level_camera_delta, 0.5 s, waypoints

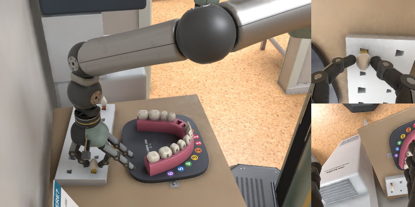R 153 520 1007, 0 100 0, -12 0 -99, 126, tips 0 -75 145, 23 74 147, 0 74 147, -23 74 147. L -152 727 648, -1 100 0, -100 -1 3, 21, tips 0 20 145, 23 -103 129, 0 -18 147, -23 -98 133. Camera 790, 1 63 78, 100 -2 0

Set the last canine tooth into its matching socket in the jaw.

R500500500 L500500500500500500480t500475488i500506505m500536480r500503502
